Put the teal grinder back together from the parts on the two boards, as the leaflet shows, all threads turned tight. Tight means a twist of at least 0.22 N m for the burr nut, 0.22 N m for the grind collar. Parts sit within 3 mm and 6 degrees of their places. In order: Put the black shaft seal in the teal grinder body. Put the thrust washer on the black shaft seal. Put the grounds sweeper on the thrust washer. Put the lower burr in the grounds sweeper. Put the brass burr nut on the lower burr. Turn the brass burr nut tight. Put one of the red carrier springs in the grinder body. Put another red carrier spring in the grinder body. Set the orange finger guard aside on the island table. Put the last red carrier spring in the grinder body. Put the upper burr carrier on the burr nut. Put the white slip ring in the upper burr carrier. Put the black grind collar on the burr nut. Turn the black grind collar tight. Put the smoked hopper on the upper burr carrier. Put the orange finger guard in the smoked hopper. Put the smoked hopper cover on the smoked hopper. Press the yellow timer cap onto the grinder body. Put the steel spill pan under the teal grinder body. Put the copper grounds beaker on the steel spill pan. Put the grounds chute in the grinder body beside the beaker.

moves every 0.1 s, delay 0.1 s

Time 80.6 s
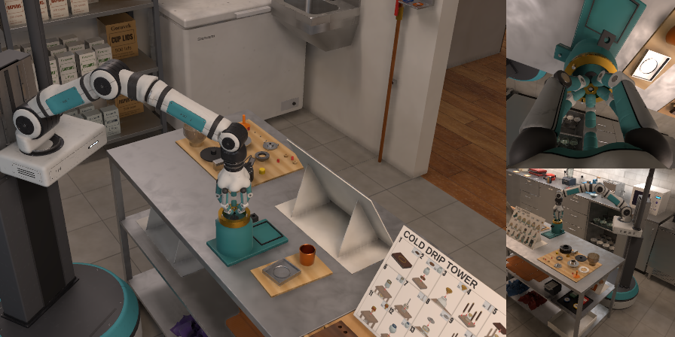C533 R490801656500600500505500400019t500483646i516494646m511515646r489515646l483494646e398709690

Rt499507496m494493495l508502496
Rt499507496m493493495
R498499499t499507496
Rt499508496i492502496
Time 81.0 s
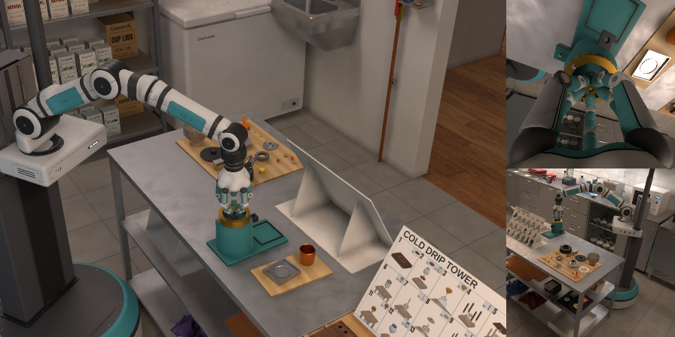C533 R490801656500600500505500400019t500483646i516495646m511515646r489514646l483494646e398709690

Rt499508496m494492495r507492494l509503495
R499499499t499508496r508492494
Rt499508496m493492495
hold
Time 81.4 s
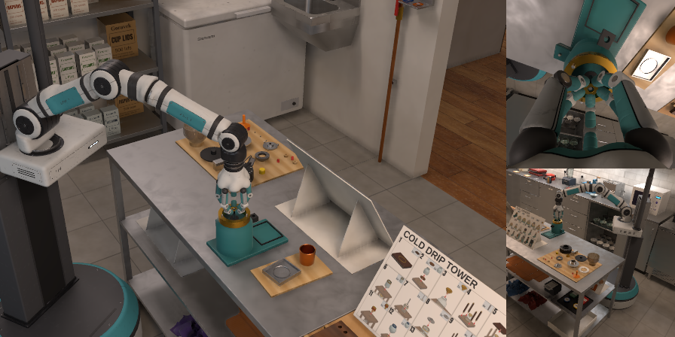C533 R490801656500600500505500400019t500483646i516494646m511514646r489514646l483495645e398709690

R499502500
R499505501
R499507501
R499507500
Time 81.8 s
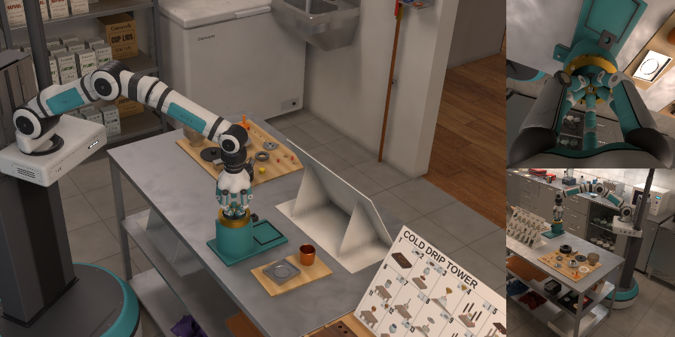C533 R490802656500600500505500400019t500483646i516494646m511515646r490514646l483495645e398709690

R498506500
R498504500t499506497i494503497m495493496r505493496l507501497
Rt500502499i498501499m498498499r502498499l502500499
Rt500499500i501500500m500501500r500501500l499500500
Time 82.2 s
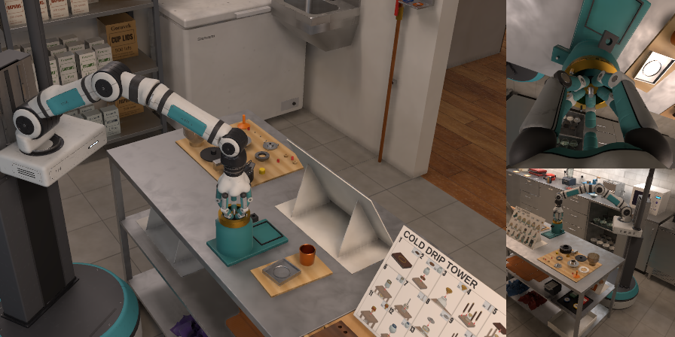C533 R490805656500600500505500400019t500483646i516494646m511515646r489514646l483495646e399710690

Rm500501500r500501500
Rt500499500i501499500m500501500l499500500
Rt500499500m500501500r500501500
Rm501501499r499501499l499500499
hold
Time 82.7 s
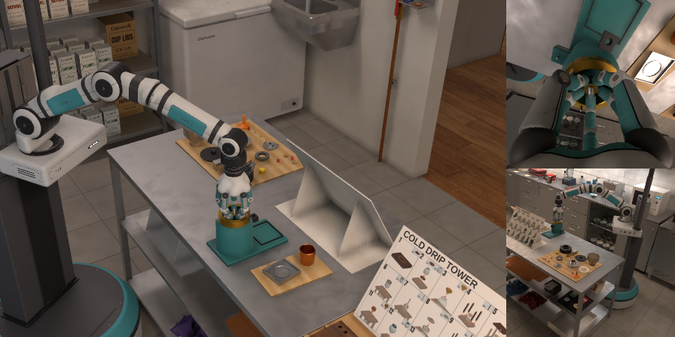C533 R490805656500600500505500400023t500481646i518493646m512517646r489516646l482494646e399710690

Rl499500500
Rt500499500i501500500
Rt500498500i502500500m500500501r500501501l499499501
Rr499501501l499499501
Rt500498501m500500501l499499501
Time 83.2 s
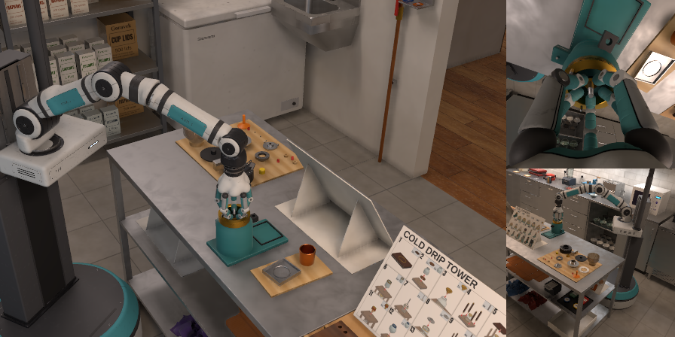C533 R490805656500600500505500400026t500479646i519493646m513518646r487518646l480494646e399710690

R499498499i501500500
R499493499
R498488500
R498481500
R498476498t500498500i502500501m501501500r499501500l498499500
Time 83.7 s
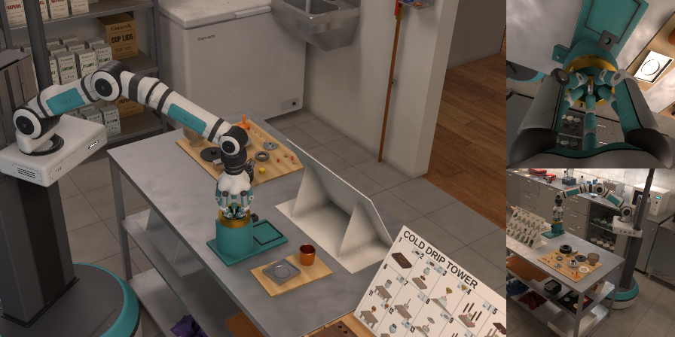C533 R490803656500600500505500400028t500478647i520493646m513518647r487518646l480493647e398709690

R496474489500501500500t500495500i505499501m503504500r497504500l495498500
R493477479500502500500t500492500i509497500m505507500r495507500l492497500
R490479467500504500500t500490500i511497500m507509500r494509500l490497500
R488481460500506500500t500491500i510497500m506508500r494508500l490497500
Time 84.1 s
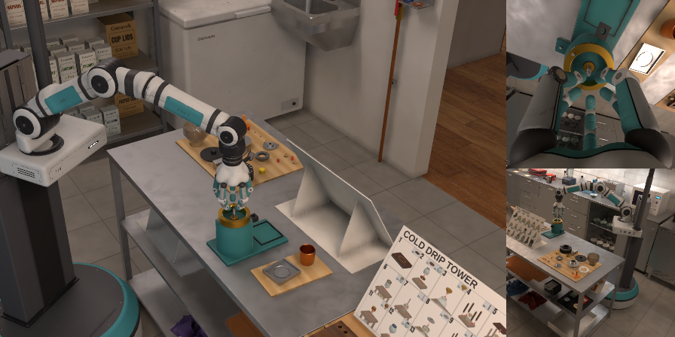C533 R489793651501600500504500400036t500473647i524492647m515521646r485521646l476492646e396707689

R489484462500506500500m504506500
R491488470500504500500
R494492480
R496494488
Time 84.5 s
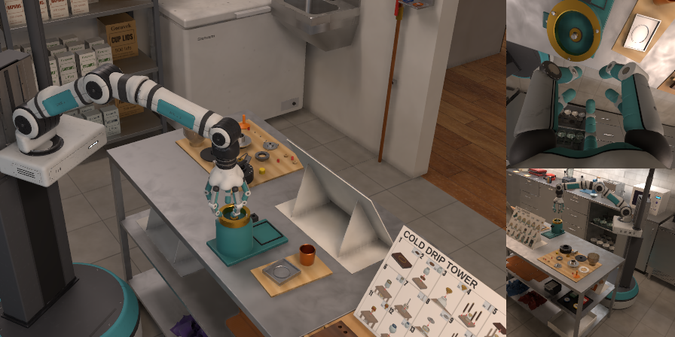C533 R485786636500600500496500400054t500465647i534489647m521529646r479528646l466489646e394709682

R497497495
hold
hold
hold
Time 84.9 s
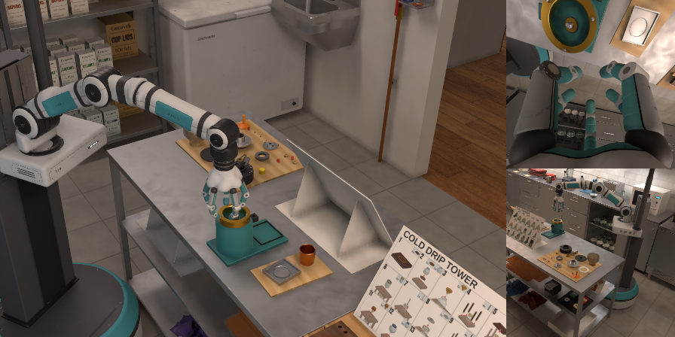C533 R484785633500600500496500400055t500465647i534489647m521529646r479529646l466489646e394710680

R499499500500501500500 B498501500
B494504500
B487508500
B479512500
B472516500
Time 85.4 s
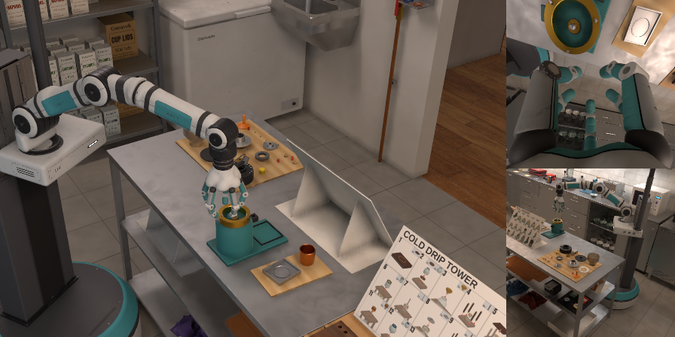C533 R483785635500600500495500400055t500465647i534489647m521529646r479529646l466489646e392710683

B466520500
B460523500
R499499501 B455526500
B450528500
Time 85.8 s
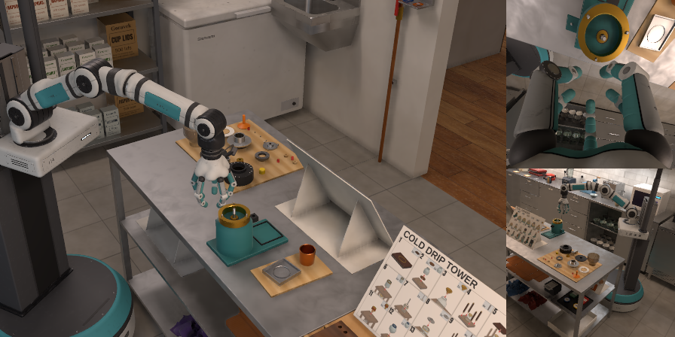C533 R473785649500600500495500400055t500465647i534489647m521529646r479529646l466489646e383709697

B446531500
B443533500
B441534500
B440535500
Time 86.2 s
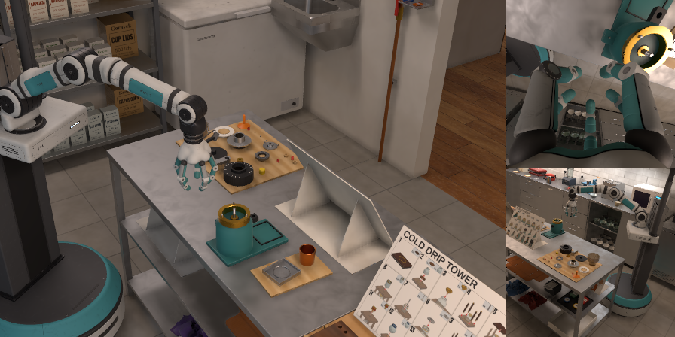C533 R458784671500600500495500400055t500465647i534489647m521529646r479529646l466489646e368709719

B439535500
B440535500
B441534500
B443533500
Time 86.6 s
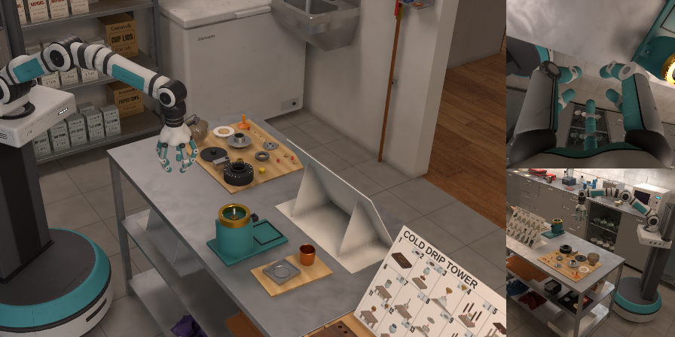C533 R441785697500600500495500400055t500465647i534489647m521529646r479529646l466489646e351710745

B445532500
B449530500
B454527500
B459523501
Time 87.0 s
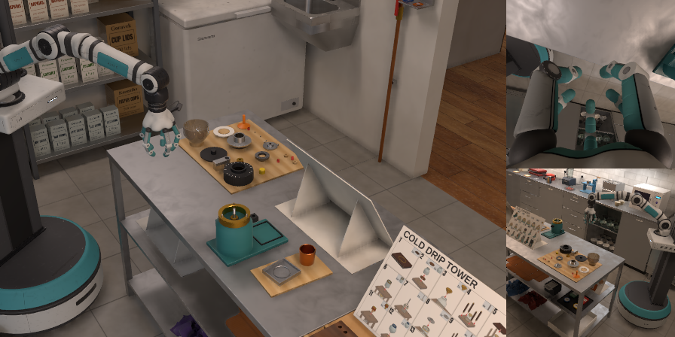C533 R425784720500600500495500400055t500465647i534489647m521529646r479529646l466489646e335710768

B464520500
B470517500
B477513500
B485509500
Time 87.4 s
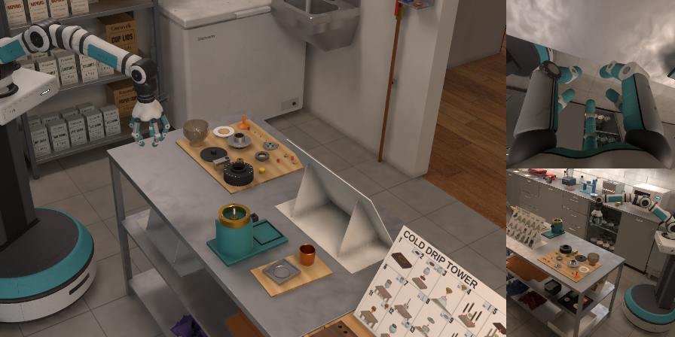C533 R415785735500600500495500400055t500465647i534489647m521529646r479529646l466489646e325710783

B492505500
B498503500
B503506500
B507512500
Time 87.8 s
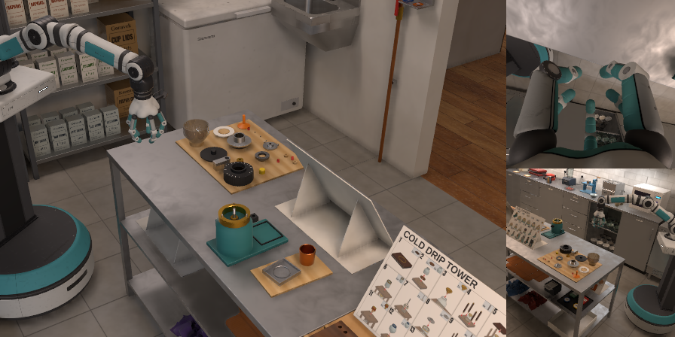C533 R412785740500600500495500400055t500465647i534489647m521529646r479529646l466489646e322710787

B510520500
B514527500
B517533500
B520539500
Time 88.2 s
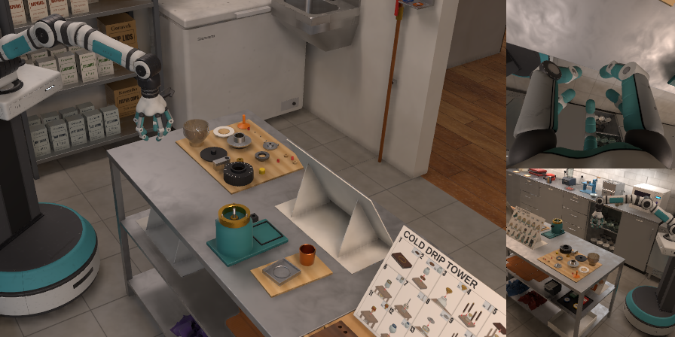C533 R419785745501600500495500400055t500465647i534489647m521529646r479529646l466489646e330710793

B523544500
B526549500
B528553501
B530556501
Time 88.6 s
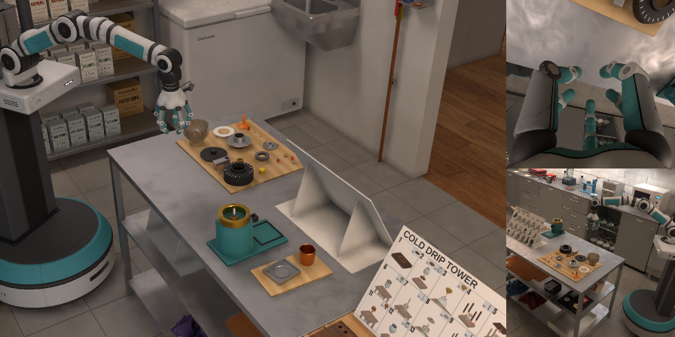C533 R436785758500600500495500400055t500465647i534489647m521529646r479529646l466489646e347710805

B531559500
B532561500
B532562500
B532562500
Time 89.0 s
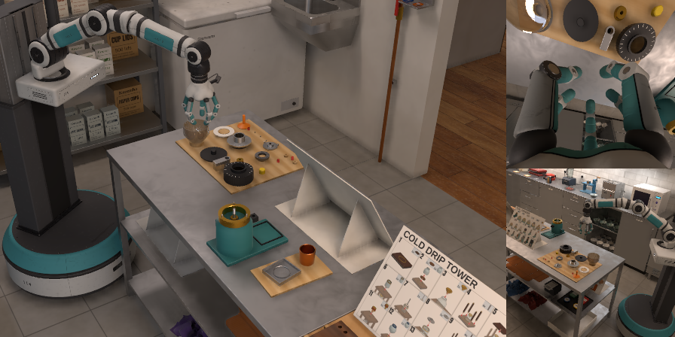C533 R460785775500600500495500400055t500465647i534489647m521529646r479529646l466489646e370710823

B532562500
B532561500
B531559500
B529556501
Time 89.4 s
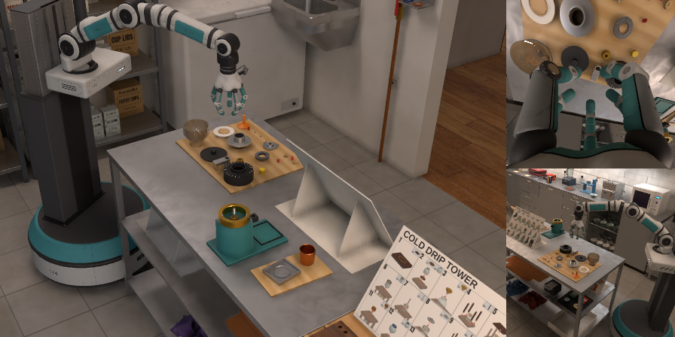C533 R485785794500600500495500400055t500465647i534489647m521529646r479529646l466489646e395710841

B527552501
B525547500
B523543500
B520538500
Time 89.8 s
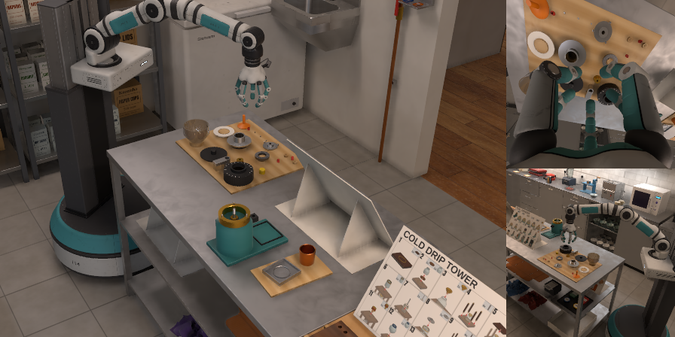C533 R506785810500600500495500400055t500465647i534489647m521529646r479529646l466489646e416710857

B516531500
B513525500
B510518500
B506511500
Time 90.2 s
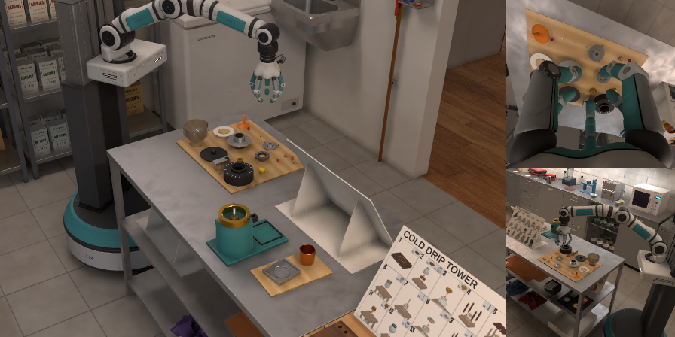C533 R519785819500600500495500400055t500465647i534489647m521529646r479529646l466489646e428710866

hold
hold
hold
hold
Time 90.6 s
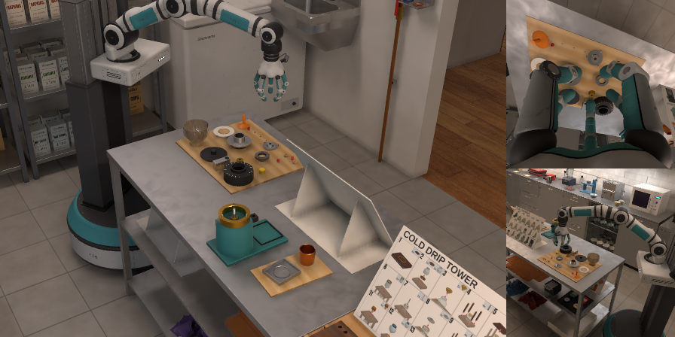C533 R521785821500600500495500400055t500465647i534489647m521529646r479529646l466489646e431709868

hold
R499504499
R498510498
R499521496
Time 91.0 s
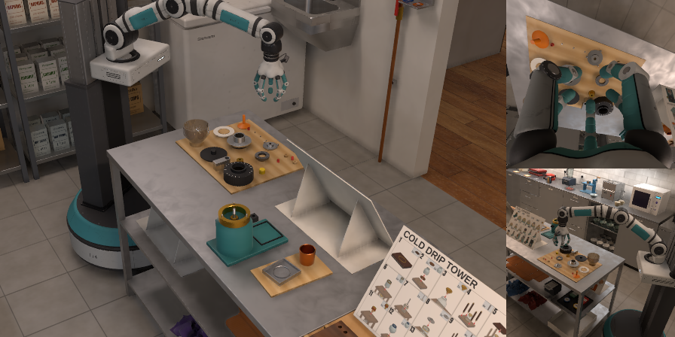C533 R521785821500600500495500400055t500465647i534489647m521529646r479529646l466489646e431710868

R500530495
R501541493
R500548492
R500549492
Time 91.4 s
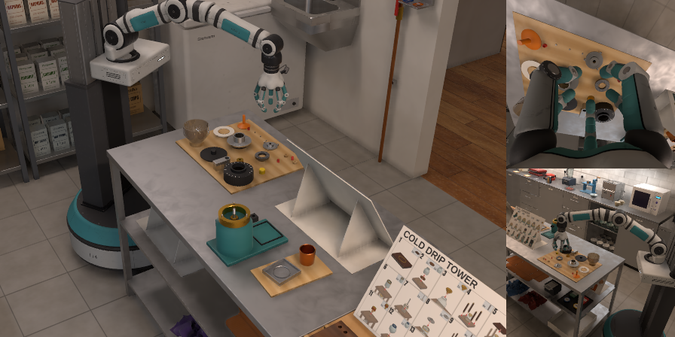C533 R522799819500600500495500400055t500465647i534489647m521529646r479529646l466489646e434715866

R500543493
R500535495
R499527497499500500500
R499518499
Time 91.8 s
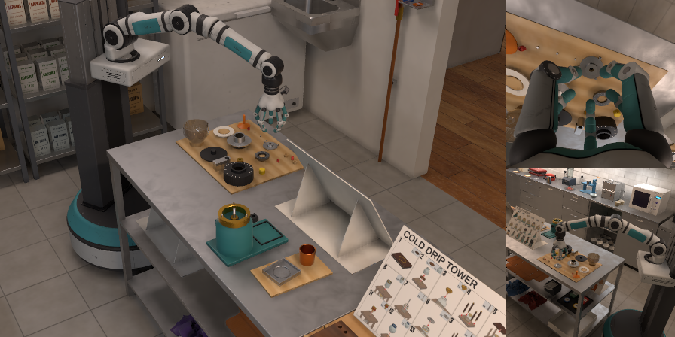C533 R522818816500600500495500400055t500465647i534489647m521529646r479529646l466489646e437726863

R499510500
R499504500
hold
hold
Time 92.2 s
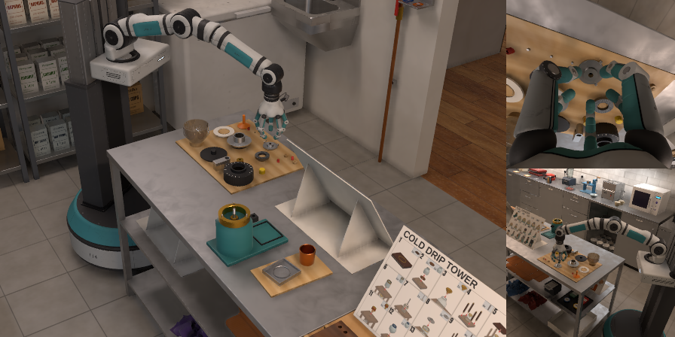C533 R522824815500600500495500400055t500465647i534489647m521529646r479529646l466489646e438729863

hold
R498505500t500504500i496501500m498497500r502498500l503501500
R498511500t500505500i495501500m498496500r503497500l504502500
R498516500t500505500i495501500m498496500r503497500l504502500
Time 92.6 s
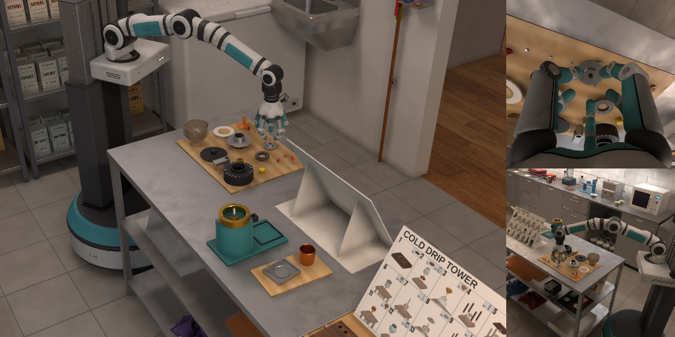C533 R522826815500600500495500400052t500466647i533490647m520528646r480528646l467489646e438729863

R499517500t500502500i498501500m499499500r501499500l501500500
R498517500t500505498i493502498m496495498r503495498l506502498
R499513500t500501500i499500500m499499500r501498500l502500500
R499509500
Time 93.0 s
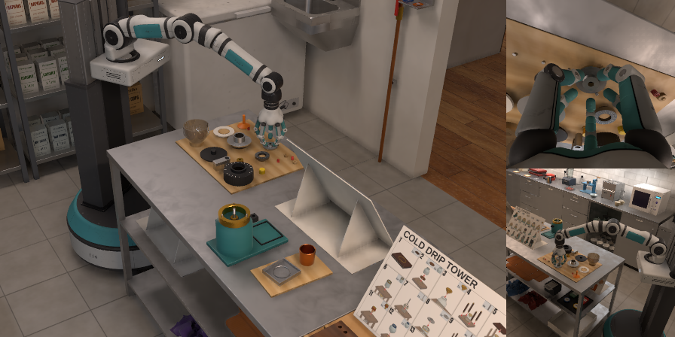C533 R522833815500600500495500400042t500472646i527491646m517524646r483524646l471491646e439733862

R499506500t500498501
hold
hold
R498500500501500500500t500502500i500501501m499499500l501501500
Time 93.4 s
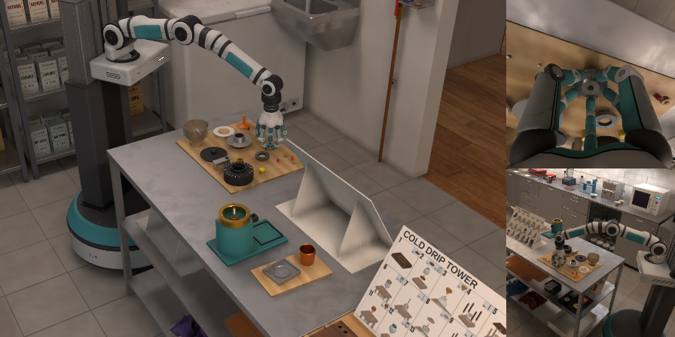C533 R522835815500600500495500400044t500470647i527491646m518524646r483524646l471490646e439735862

Rt500506499i497502500m497496500r503496500l504502500
Rt500509499i493503500m495494500r505494500l508503500
Rt500511500i491503500m494492500r506491500l510503500
Rt500509500i490503500m493491500r507491500l511503500
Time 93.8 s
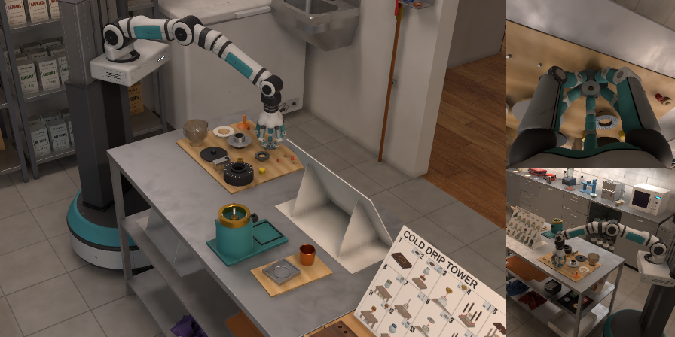C533 R522835815500600500495500400032t500477646i523493646m514520647r486520646l476492647e439735862

Rt500501499i497501498m498497498r502497498l503501498
Rt500504496i493502495m496493495r504494495l506502495
Rt500508494i487504491m493489491r508489491l511504492
Rt500505497i493503496m496494496r504494496l506502496
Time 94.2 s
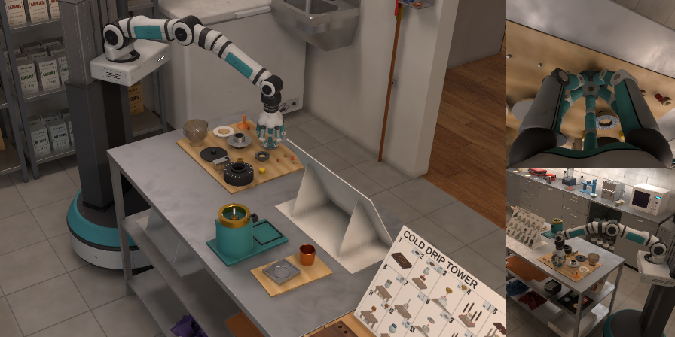C533 R522836815500600500495500400025t500480646i520493646m512517646r488517646l480493646e439735862

hold
Rr504495497
R499499500
hold
R499498500
R499495500
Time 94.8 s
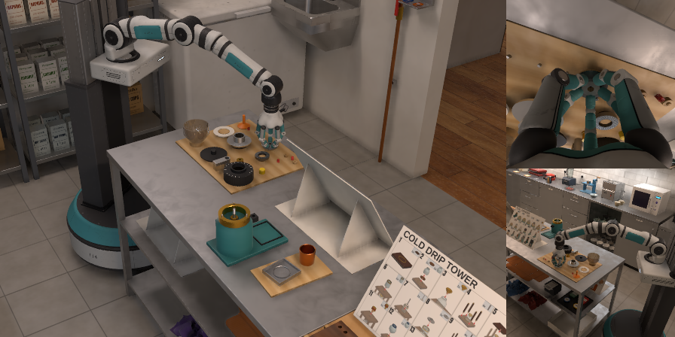C533 R522836815500600500495500400025t500480645i519493645m512517645r488517645l480493645e439735862

R499491500
R499488500
R499486501
R499479504
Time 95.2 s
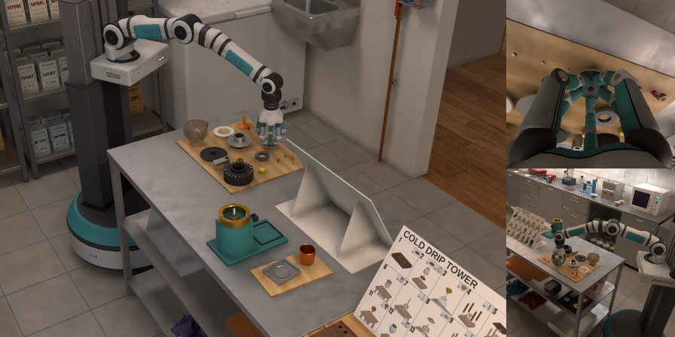C533 R522832815500600500495500400025t500480645i519493645m512517645r488517645l480493645e439734862

R501471508500501500500
R504460516500502500500i493503496m498494496l505503497
R505452524500503500500
R507446531500504500500
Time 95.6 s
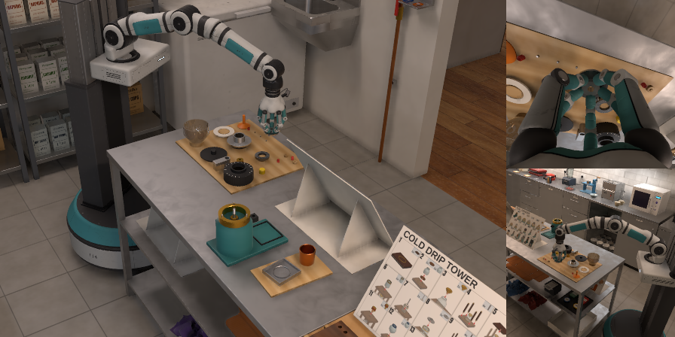C533 R524818820500600500493500400025t500480645i519493645m512517645r488517645l480494645e438726865

R508446534500505500500
R508450533500504500500t500505497m496493497r504494496
R508455529500503501500t500506497i491504495m495492496r505492495l507502497
R506462524501503501500t500505497i492503496m496493497r504493496l505502498
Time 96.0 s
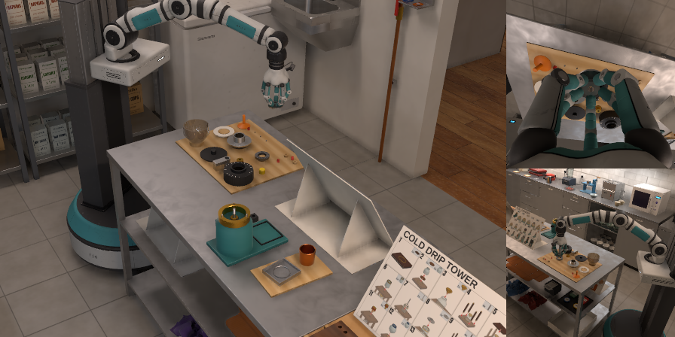C533 R528796835500600499487500401025t500480645i519493645m513517645r488517645l480494645e435713873

R504471518501502500500t500506497i491504495m496492496r505492495l507502497
R502480511t500504498i493503497m497494498r504494497l505502498
R500488506
R499494503m497494497
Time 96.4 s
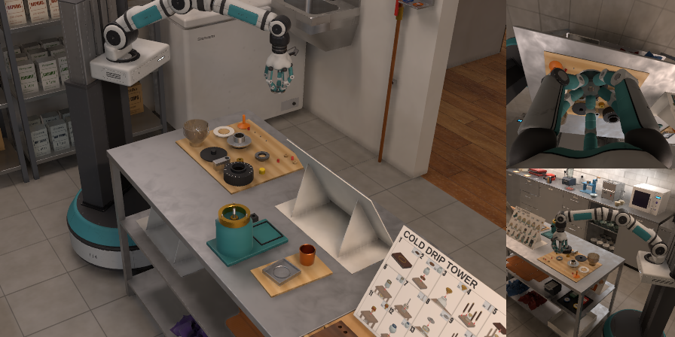C533 R530785842500600500485500401025t500480645i519493645m512517645r488517645l480493645e435709877

R499497501i493503496
hold
hold
hold
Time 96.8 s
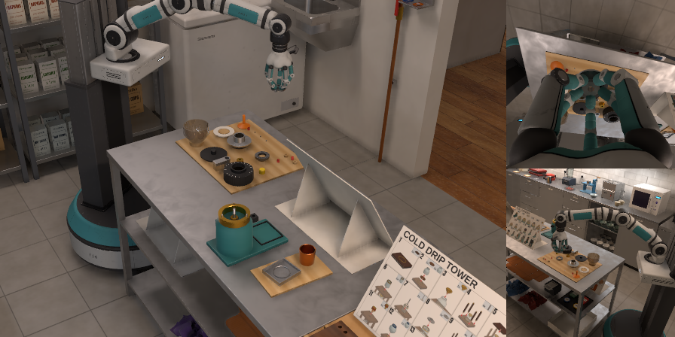C533 R530784842500600500485500401025t500480645i519493645m512517645r488517645l480493645e435709878

B498497500
B495491500
B491484500
B488477500
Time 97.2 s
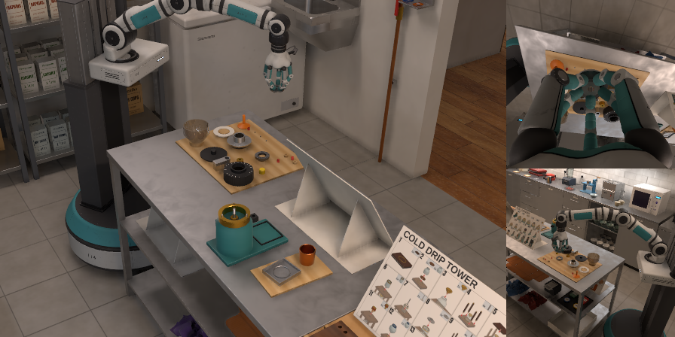C533 R528784841500600500485500401025t500480645i519493645m512517645r488517645l480493645e433709876

B484471500
B481465500
B479460500
B476455500
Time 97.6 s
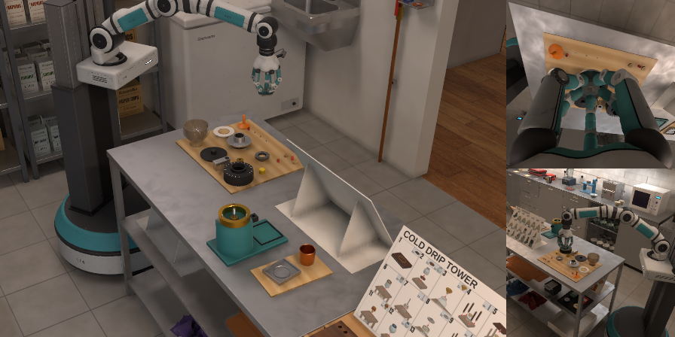C533 R515784832500600500485500401025t500480645i519493645m512517645r488517645l480493645e422708868

B473451500
B471447501
B470444501
B469442500
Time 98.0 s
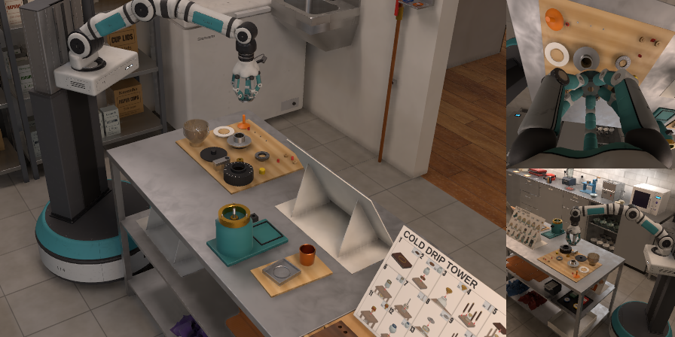C533 R495784817500600500485500401025t500480645i519493645m512517645r488517645l480493645e402709854

B468441500
B467439500
B467439500
B467440500
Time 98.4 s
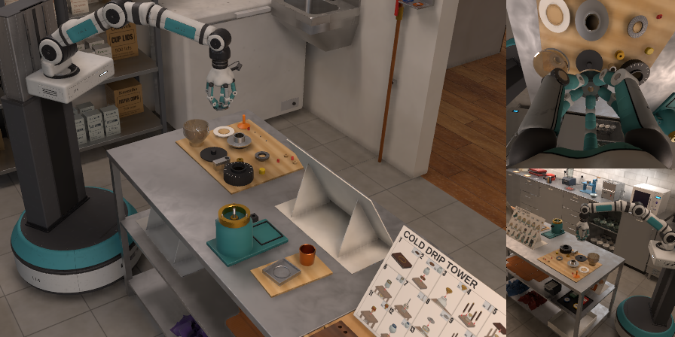C533 R471784800500600500485500401025t500480645i519493645m512517645r488517645l480493645e378709837

B468441500
B469443500
B471446500
B473449501
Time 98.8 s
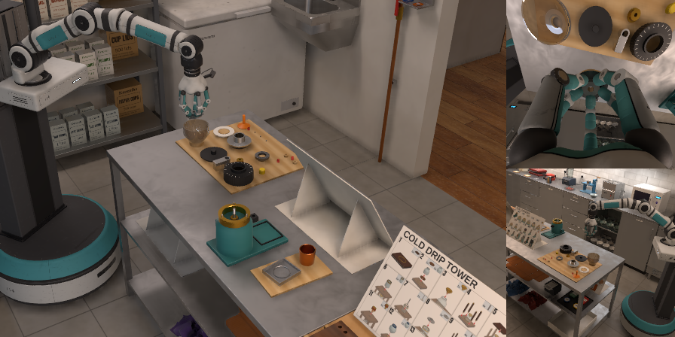C533 R447784782500600500485500401025t500480645i519493645m512517645r488517645l480493645e355709820

B475453501
B477458500
B479463500
B483468500
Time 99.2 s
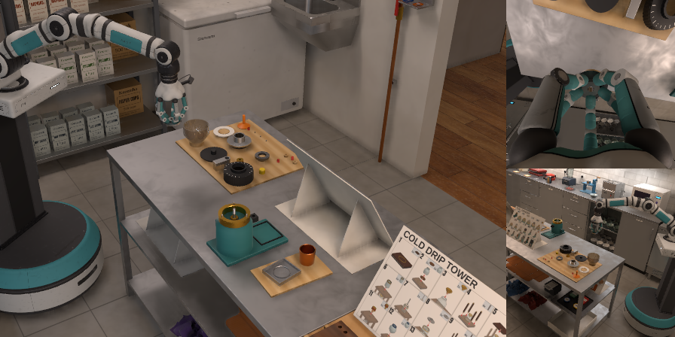C533 R429784769500600500485500401025t500480645i519493645m512517645r488517645l480493645e336709806

B486474500
B490481500
B493488500
B497494500
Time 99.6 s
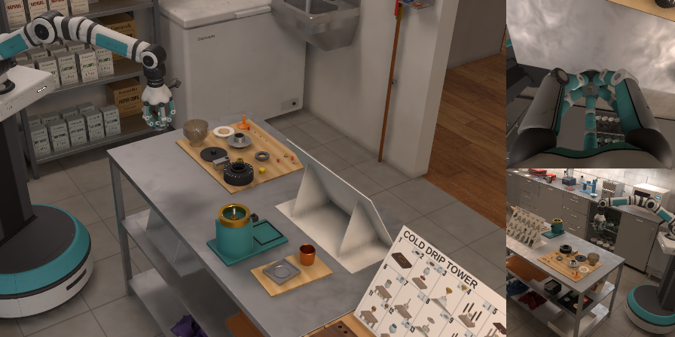C533 R419784762500600500485500401025t500480645i519493645m512517645r488517645l480493645e325709798

B501497500
B506497500
B511494500
B516490500
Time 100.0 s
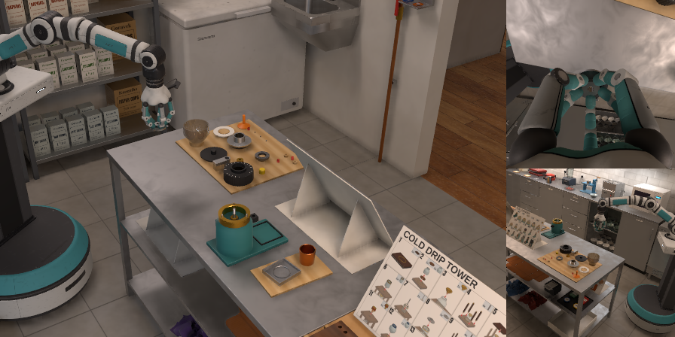C533 R420784761500600500485500401025t500480645i519493645m512517645r488517645l480493645e324709796

B521487501
B526484501
B531482500
B535479500
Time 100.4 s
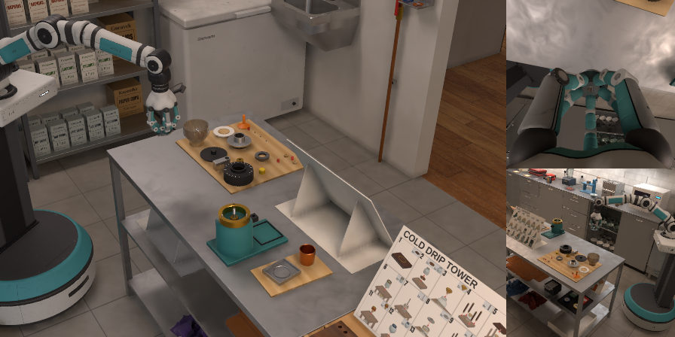C533 R426784751500600500485500401025t500480645i519493645m512517645r488517645l480493645e330709787

B539477501
B542475501
B545474501
Rt500505497l504502498 B547472501
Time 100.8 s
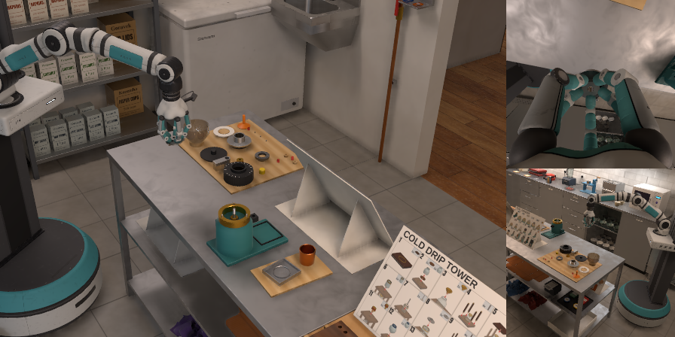C533 R438784734500600500486500401025t500480645i519493645m512517645r488517645l480493645e341709771

B549471501
B550470501
B551469501
B552469501
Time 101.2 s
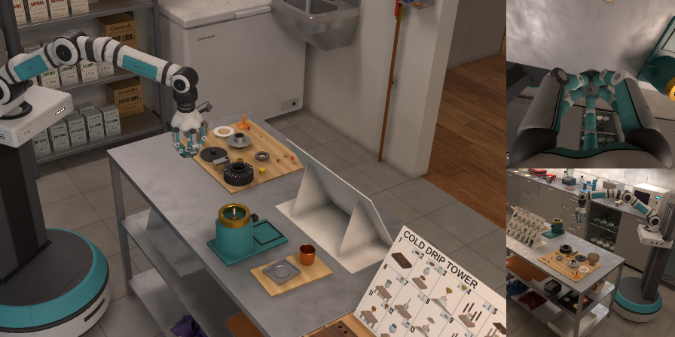C533 R452784714500600500486500401025t500480645i519493645m512517645r487517645l480493645e355709751

B552469501
B551470501
B549471500
B547472500
